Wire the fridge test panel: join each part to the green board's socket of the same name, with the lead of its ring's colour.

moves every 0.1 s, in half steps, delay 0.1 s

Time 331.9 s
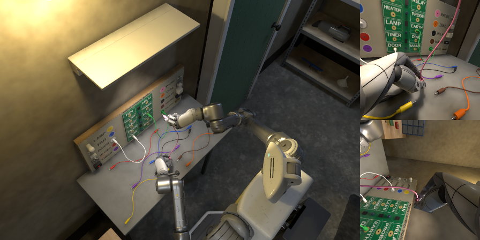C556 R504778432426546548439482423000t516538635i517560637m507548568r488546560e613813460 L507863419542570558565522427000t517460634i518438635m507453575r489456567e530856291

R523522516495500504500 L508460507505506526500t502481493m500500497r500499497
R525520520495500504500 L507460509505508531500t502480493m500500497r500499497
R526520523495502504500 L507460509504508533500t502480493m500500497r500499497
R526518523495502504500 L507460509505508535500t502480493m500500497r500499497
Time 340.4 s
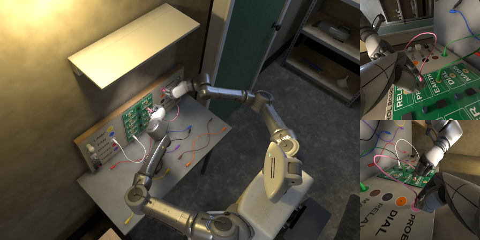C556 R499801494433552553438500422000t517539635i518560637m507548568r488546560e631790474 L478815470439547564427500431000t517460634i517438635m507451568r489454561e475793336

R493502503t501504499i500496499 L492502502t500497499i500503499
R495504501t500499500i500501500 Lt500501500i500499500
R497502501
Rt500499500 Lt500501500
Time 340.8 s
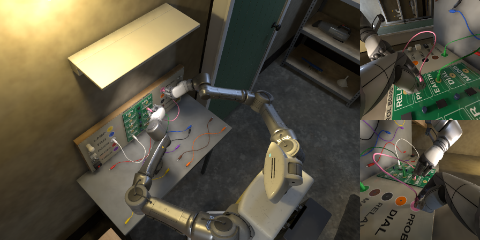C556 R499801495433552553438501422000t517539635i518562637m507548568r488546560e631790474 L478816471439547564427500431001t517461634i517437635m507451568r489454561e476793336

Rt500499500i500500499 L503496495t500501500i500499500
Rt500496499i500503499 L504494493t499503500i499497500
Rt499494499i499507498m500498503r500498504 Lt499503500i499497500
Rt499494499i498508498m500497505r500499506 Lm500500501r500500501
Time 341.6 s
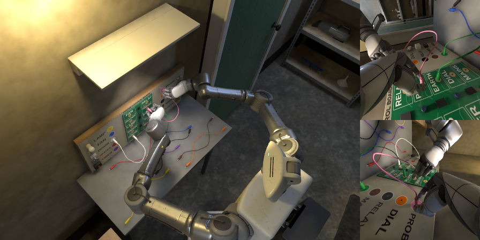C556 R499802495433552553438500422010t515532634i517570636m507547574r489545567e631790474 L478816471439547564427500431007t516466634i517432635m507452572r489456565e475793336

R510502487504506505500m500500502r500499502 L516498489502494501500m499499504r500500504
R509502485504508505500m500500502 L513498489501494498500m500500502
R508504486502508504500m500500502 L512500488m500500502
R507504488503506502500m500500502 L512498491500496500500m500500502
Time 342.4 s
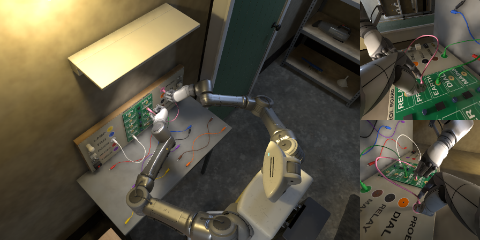C556 R502803492436547560432501427008t516533634i517568636m507546579r489543571e634798471 L482816468435547560432500427007t516466634i517432635m507453580r489457571e477797336

Rt501505500i501493500 Lt500496500i500505500
Rt501505500
Rt501505500i501493500 L502498497t501496500i501505500
Rt501504500i501493500 Lt501496500i501505500
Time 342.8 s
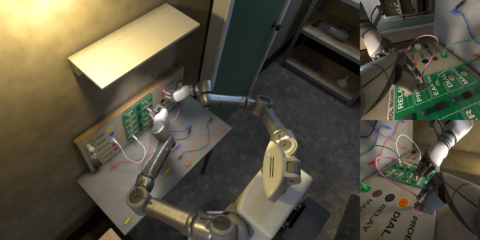C556 R501803492436547560432501427001t516538634i518562636m507547580r489543571e634798471 L481816468435547560432500427002t516463634i517437636m507453580r489457571e477797336

Rt501504500 Li501505500
Rt500503499i500495498 Lt500496500i500505500
Rt501510497i501489496m500500498r500501498 Lt500499500i500502500
Rt501509497i501491497m500500496r500500497 Lt501495498i501506497m500500499r500500499
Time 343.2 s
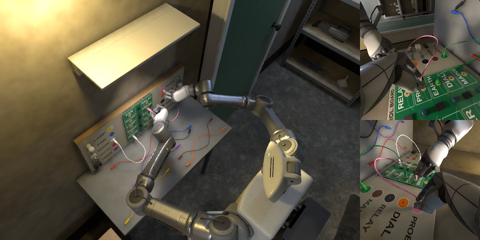C556 R502803492436547560432501427000t516538635i518557636m507547580r489543571e634798471 L482816468435547560432500427000t517461635i517441636m507453580r489457571e477797336

Rt501511498r500500497 Lt501490496i502510495m500500496r500500497
Ri501492498m500500497r500500497 Lt501486496i502514495
R497496501t501512497m500500497r500500497 L496498500t501486496m500500497r500500497
R492494505t502514496i502490496m500500497r500500497 L493498503t501487496m500500497r500500497
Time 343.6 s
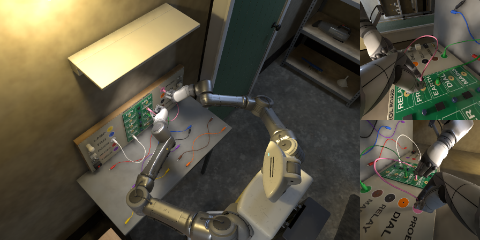C556 R502803492436547560432501427000t516538636i518556636m507547576r489544567e634798471 L482816468435547560432500427000t517460634i518442635m507453576r489457568e477797336

R489496507t502514496i502487496m500500497r500501497 L488498504t501487496m500500497r500500497
R485500510t502515496i503486495m500500497r500501497 L483502506t501487496m500500497r500500497
R483502513t502516495i503485494m500500497r500501497 L479502508t501487496m500500497r500499497
R479502515t502513497i502488496m500500497r500501498 L477504512t501487496m500500497r500499497
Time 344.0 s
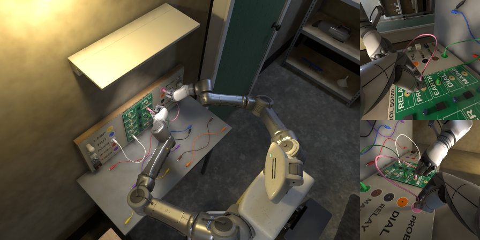C556 R501802492436547560432501427000t517540635i519557636m507547572r489545563e633797472 L481816468436547560432500427000t517459634i518442636m507453573r489456565e477797336

R477502514t501512497i500488496m500501499r500501500 L473504514t501487496m500500497r500499497
R479502515t501511497i499488496m500500501 L473504514t501487496m500500497
Rt501511497m500500502r500500502 Lt501489497i502510496m500499498r500499498
Rm500500502 L477504512
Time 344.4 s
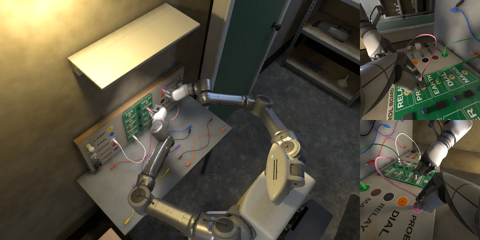C556 R500802493436548560432501427000t517539635i518557636m507548571r489546563e631796471 L480816469436547560432500427000t517460634i518443636m507452569r489455561e477796337

hold
Lt501492498i501508498m500500502r500500502
R485500514t502511497i502490497m500500501r500499501 L481504508t501493498i501507498r500500503
R495500504501500503500t501506498i501496499m500499503r500499503 L493500500t500497499i500502499m500499503r500501505
R508498491t500498499i499506500m500499506r500499505 L508496491t499504499i498494499m500501508r500502507
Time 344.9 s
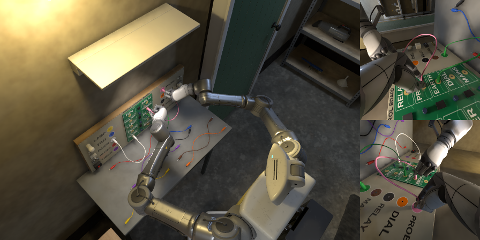C556 R500802493436548560432501427000t517539636i518557636m507548572r489545564e631796472 L480816469436547560432500427000t517460634i518442636m507452570r489455562e477796337

R522496478497500505500t499494499i497514501m499500506r500499506 L522494478505500496500t499507500i498490500m500502509r500502507
R537494466490500508500t499494499i497515500m499500505 L534490467510500492500t499507500i499490500m500501507r500501506
R549486457487500513500i498512499 L541486455513500489500r500500503
R552484456483500518500i500503498r500500501 L542484453518500485500i500498500m500500501
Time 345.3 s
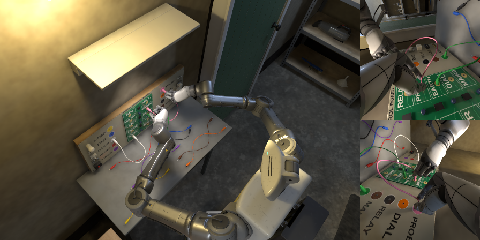C556 R503803490435548559432496427006t516535634i516566638m506547579r489543570e637800471 L483816466437548561432504427006t516466634i517434636m507453579r489457570e477800333

R549488462478500522500i500500499e548546478 L538488453524500479500
R545492464476500525500e548552470 L534490455525500478500
R545492464474500524500e550550467 L534492455525500478500
R543490467478500522500e542542469 L531492460524500479500e537566462
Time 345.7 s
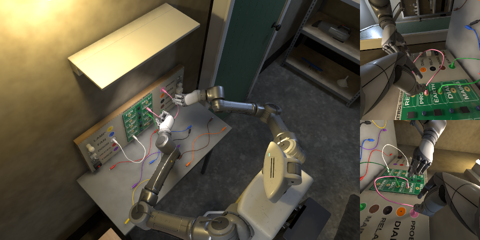C556 R515800481428545552434474430009t516533634i516568636m506547580r489543571e649809466 L492813456444546569434525429009t516467634i517432636m507453580r489457571e481815323

R527494479e523526481 L520494475e513528478
R508496491498500503500e503508495 Le490492494
R506498490496500502500i500501500e503506495 L506500490504500498500e494494494
R529498471490500508500e527524479 L526498469510500492500e521532477
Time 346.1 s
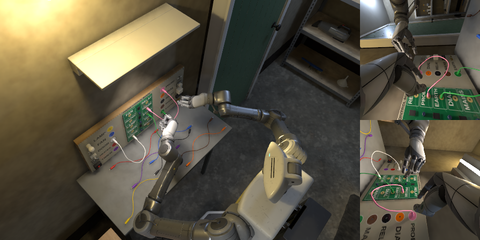C556 R521799477423543547437461433009t516532634i516568636m506547580r489543571e656815461 L497811451448543573437538433009t516468634i517432636m507453580r489457571e484821317

R550496451489500510500e540542461 L545496448512498488500e538556464
R554500441493504508500 L547496437510496492500
R541512443497510501500 L534504436503490495500
R520528451500516493500 L511516439497484498500
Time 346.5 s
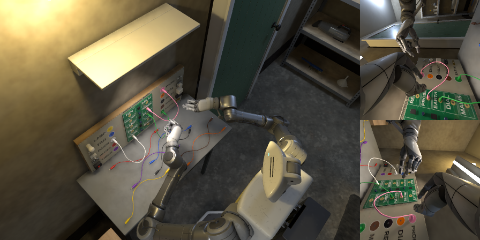C556 R529799468421542545439453436009t516532634i517569636m506547580r489543571e663823454 L505811442450542576440547435009t516468634i517432636m507453580r489457571e490830310

R501538459502522489500 L490526443490478501500
R487546464504528486500 L470532445487474502500
R478550466503530483500 L458532445486470501500
R474552466503532483500 L453534446483466501500
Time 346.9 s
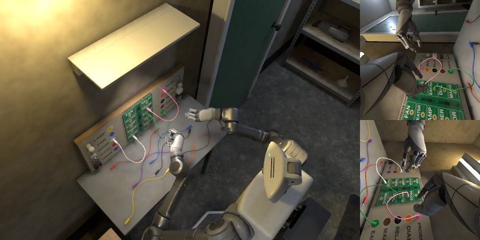C556 R531807460432546557426458447009t516532634i517569636m506547580r489543571e655840439 L503817430439546565451543424009t516468634i517432636m507453580r489457572e495836302

R473554467505534484500 L451536445483466501500
R472556469505534484500 L450536447485466502500
R472556469503534483500 L450538447485466502500
R470556468504534481500e431522433 L451538450485466502500e511508490
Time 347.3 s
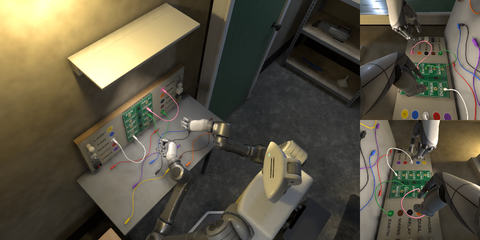C556 R526819455454552572411469466009t516532634i517569636m506547580r489543571e639852421 L492825417426552543471533410009t516468634i517432636m507453580r489457572e498839297

R469556470504532481500e443506466 L451538450483466501500
R471556471504532481500e449496493 L451536450483466501500
R471556474503532483500e449490504 L451536450483466501500
R473556475503532483500e444484511 L448538450483466501500
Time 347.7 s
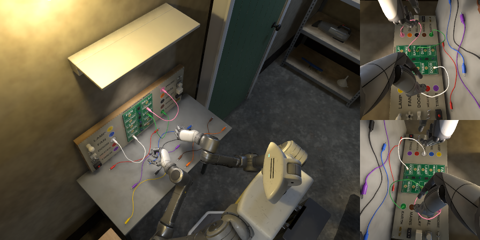C556 R521832449481554582402482489009t516532634i517569636m506547580r489543571e626854412 L480833405418554517494522403009t516468634i517432636m507453580r489457572e501841294

R470554475503532483500e439478517 L448538450485466502500
R469550482504530486500e436474522 L449538449485466502500
R465544493503526488500e432468527 L447538452483466501500
R456534511500520488500e433466523 L445534463486468501500e487490511
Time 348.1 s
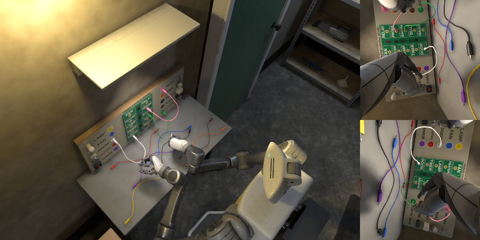C556 R515844444507552585401494512009t516532634i517569636m506547580r489543571e614850415 L469842393416554490519511402009t516468634i517432636m507453580r489457572e503843293

R448524529500514493500e437468511 L444528476487474502500e470476515
R440512546499506497500e442468512 L440522495490480501500e471476525
R433504558498502499500e445464518 L438514519493486500500e476482539
R429500567e443458522 L435506543496492500500e478480552
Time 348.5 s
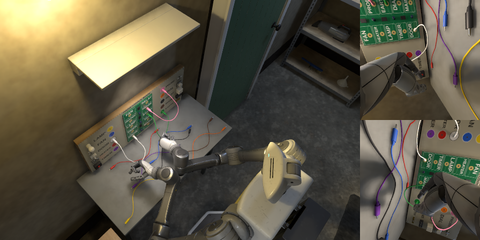C556 R504850450521550584403500524009t516532634i517569636m506547580r489543571e600843418 L456849386420552469538502407009t516468634i517432636m507453580r489457572e499839295

R441498560 L433500558e478474559
R469496533 L430498566500500500500e478470564
L442496558e482472557
L472494532
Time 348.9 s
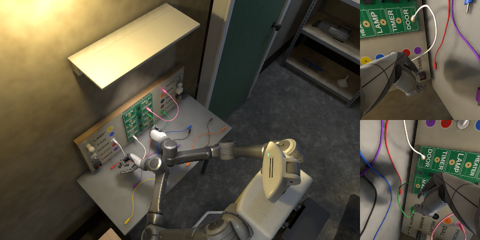C556 R492850461522551583403500525009t516532634i517569636m506547580r489543571e590836421 L440850397422551463542499409009t516468634i517432636m507453580r489457572e494834307

hold
hold
hold
L502498501
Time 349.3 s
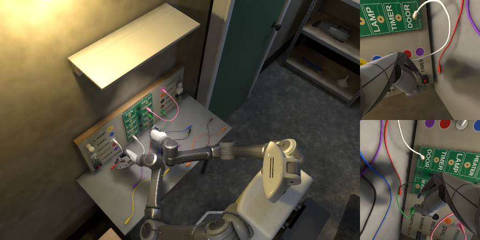C556 R492850461521551584403500524009t516532634i517569636m506547580r489543571e591836421 L437850401422551464542500409009t516468634i517432636m507453580r489457572e493832311

hold
R503498502 L502496504
R505498503 L504496505
hold
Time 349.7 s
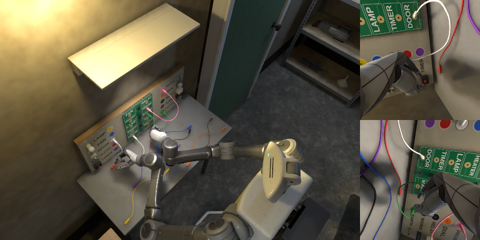C556 R492850461521551584403500524009t516532634i517569636m506547580r489543571e591836422 L436850402422551464541500409009t516468634i517432636m507453580r489457572e493832311

hold
hold
R487524513500498500500 L486524512
R472550527 L470550526
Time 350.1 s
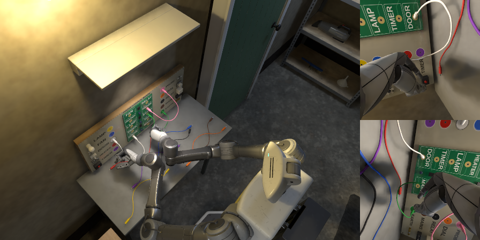C556 R492851462521551584403500524009t516532634i517569636m506547580r489543571e591836422 L436850402422551464541500409009t516468634i517432636m507453580r489457572e493832311

R468560534500498500500 L464562532
R470558531500496500500 L468560530499502502500
R480552521 L479554520
R491544511 L489546510
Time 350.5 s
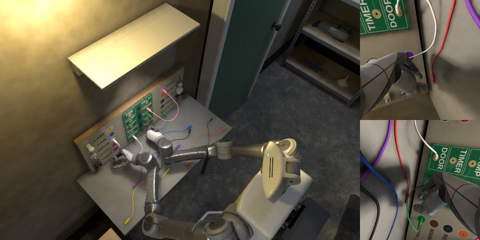C556 R485864468520550584403501523009t516532634i517569636m506547580r489543571e587833421 L428864409421550464542499409009t516468634i517432636m507453580r489457572e495832318

R498534503 L498534503
R502526501 L502524501
R502518501 L503516499
R502510501 L503510499
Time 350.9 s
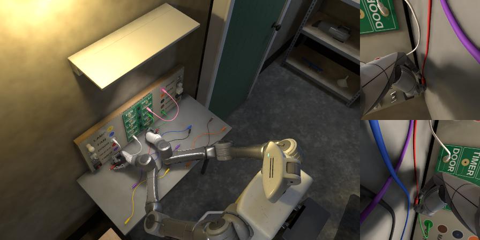C556 R484871469519550584402500522009t516532634i517569636m506547580r489543571e585833419 L427871409421550464541500409009t516468634i517432636m507453580r489457572e497833320

R503502499
R503502499
hold
Rt500501500i500498500 Lt500498500i500502500
Rt501505500i501495500 Lt501495500i501505500
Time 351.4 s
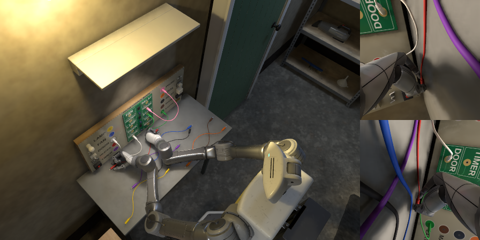C556 R484872469519550584402500522009t516532634i516568636m506547580r489543571e584833419 L427872409421550465541500409009t516468634i516432635m507453580r489457572e497833320

Ri501494500
Ri501493500 Lt501495500i501506500
Rt501505500i501492499 Lt501495500i501507500
R504502500500500500500t501505500i501491499 Lt501495500i501508499
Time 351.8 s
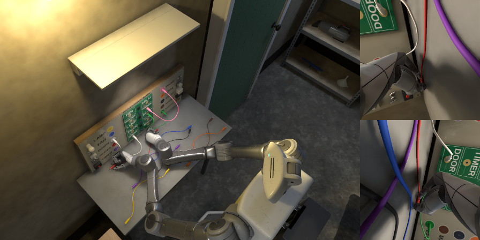C556 R483872469519550584402500522005t516536634i517566636m506547580r489543571e584833419 L427872410421550465541500409005t516464635i517434636m507453580r489457572e497833321

Rt501505500 Lt501494500i501509499
Rt501508498i502489497m500500499r500500499 Lt501495499i502509498
Rt502517494i504480493m501500497r500500497 Lt502486496i503517495m500500498r500500498
Rt503523491i505474490m501500496 Lt502478492i504524491m500500496r500500497
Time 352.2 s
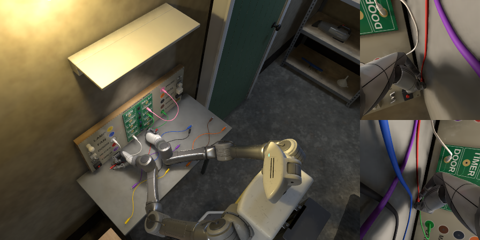C556 R483871469519550584402500522001t516537635i517562637m506547580r489543571e584833419 L428871410421550465541500409001t516463635i517438637m507453580r489457572e497833321

Rt502523492i504475490r500500497 Lt503476491i505526490r500500497
R504498500t502522492m500500497r500500497 L504500498t502477491m500500497r500500497
R504488500t502522492m500500497r500500497 L504496498t502477491m500500497r500500497
R505476499t502522492m500500497r500500497 L501474498t502480493i504522492m500500497r500500497
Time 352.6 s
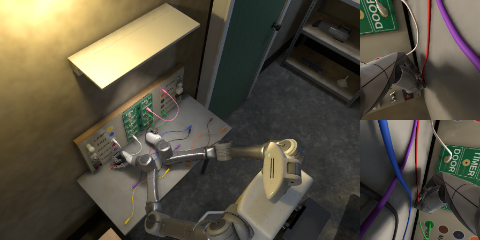C556 R483871469519550584402500522000t517539635i518561637m507547576r489544567e585833419 L428871410421550465541500409000t516461635i517440637m507453576r489457568e497833320

R507462497t502519493i502479491m500500497r500501497 L507460497t502485496i503515495m500500497r500500497e484488495
R510450492t502514496i501485495m500500497r500501497 L511450493t501487496i502514495m500500497r500499497
R512444488499498502500t501512497i501487496m500500497r500501497 L512444491502502501500t501487496m500500497r500499497
R514442480500494504500t501514496i502487495m500500497 L517442487503506499500t502486496m500500497r500499497
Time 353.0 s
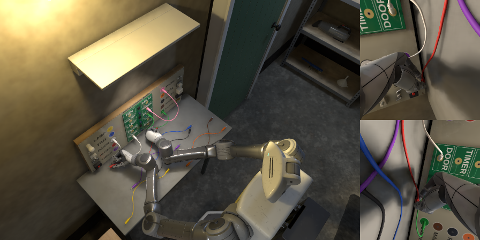C556 R484864469519551584402500522000t516537635i517560636m507547572r489544563e586834421 L428864409421550465541500409000t516463635i518440637m507453572r489456564e494832318

R519444472500490504500t502514496i502486495m500501497r500501498e526508518 L526444480505512499500t502485496i502513496m500500497r500499498
R525450462499484509500t502517495i503484495 L536448475510518499500t502484495i503514495m500499498r500499498
R529454452498480511500t502519494i503482494m500501499r500502499 L545454468512522500500t502482494i503516494m500499498r500498499
R531458444497476512500t502521493i503480492e553518520 L549458464514528499500t502481494i503519493m500499499
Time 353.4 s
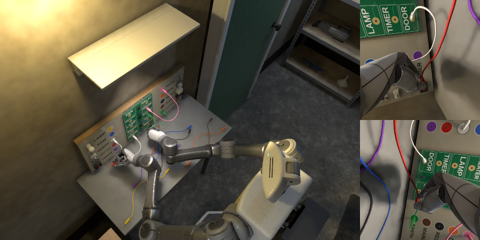C556 R487853463509552585401496513001t516537635i518559637m507548568r489545561e593836424 L433853405419552474532504405000t516463635i517440637m507453569r489455561e492832308

R531462440498474515500t503524492i503478491e556514527 L553462462514530499500t503479493i503520492
R531466440497472517500t503526491i504476490e557514522 L554464460514532499500t503477492i504522491
R531468440496472514500t503526491 L554466460514532499500t503475491i503524490
R530466441496472514500t503525491i504476490 L551466461517532499500t503475491
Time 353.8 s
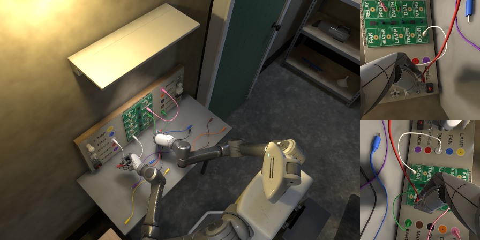C556 R493845450487554583401485494000t516537635i518559636m507548568r489547560e606841428 L444845398416554499511514402000t516463635i522441637m507452568r489453560e490832289

R527466444495472516500t503525491 L549466464517532499500t503475491
R524466449495472516500t503525491 L544466470515532498500t503475491
R518468455498472515500t503525491 L538466476515532498500t503475491
R509468461498470515500t503525491 L532466482517532499500t503475491
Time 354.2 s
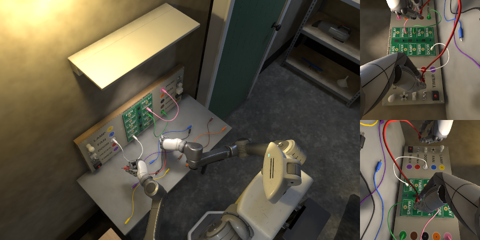C556 R497837437464553577407474474000t516537635i517559636m507548568r489547560e617843431 L454837392420554525487526404000t516463635i517441636m507452568r489453560e491828269

R506468466495470516500t503525491 L528466484517534499500t503475491
R505466468495472516500t502525491 L524466487516534500500t503475491
R503466467495472516500t502525491 L522466487516532500500t503475491
R502466469497470517500t502525491 L521466489515532498500t503475491
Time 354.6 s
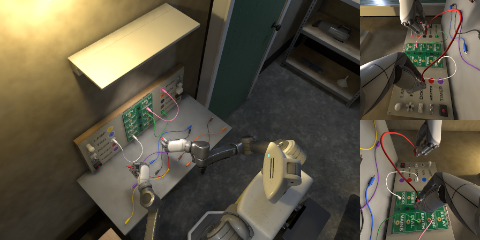C556 R498830429443550565418463456000t516537635i517559636m507548568r489547560e624842435 L461829389429550550465537414000t516463635i517441636m507452568r489453560e492822257

R502466469497470517500t502525491 L521466489515534498500t503475491
R502466469495470516500t502525491 L522466490517534499500t503475491
R502468473496474514500t502525491 L520468491516530500500t503475491
R502480485499484509500t502525491 L513480494510518499500t503475491
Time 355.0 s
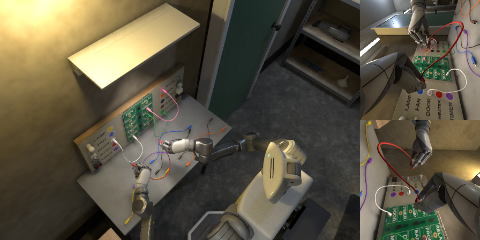C556 R497823421425543549434453441000t516537635i517559636m507548568r489547560e628839440 L466822388445543571446547430000t516463635i517441636m507452568r489453560e492817249

Rt501522492i504479491 Lt503475491
R503498499t500516495i503485495m500501499 Lt502481494i503518494
Rt500514496i502487496 Lt501486496i502513496
Rt500515496 Lt501486496
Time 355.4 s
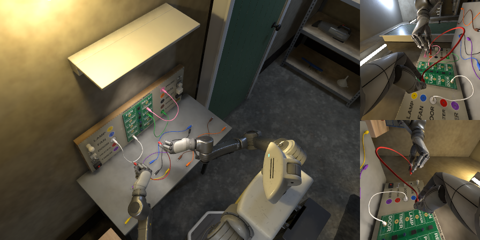C556 R497820419420541544440450437001t516537635i517559636m507549568r489547560e629838441 L468820387451540577441550437000t516463635i517441637m507452568r489453560e492817248

Rt500514496 Lt501485496
Rt500516496 Lt501485496i502512496
Rt500516495 Lt502484495
Rt500517495i502488496 Lt502484495
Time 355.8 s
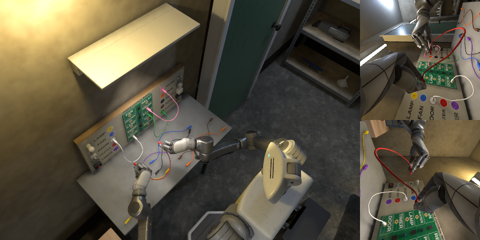C556 R497820418420541544441450437002t516536636i518558636m507549567r489547560e629838441 L468820387451540577441550437001t516464636i518442636m507452568r489453560e492817248

Rt499516495 Lt502483495i502510497
Rt499516495 Lt502482495
R500494500505498496500t499516495i502490497 L501510503494502506500
R493486503514494485500t499517495 L497532510482504515500
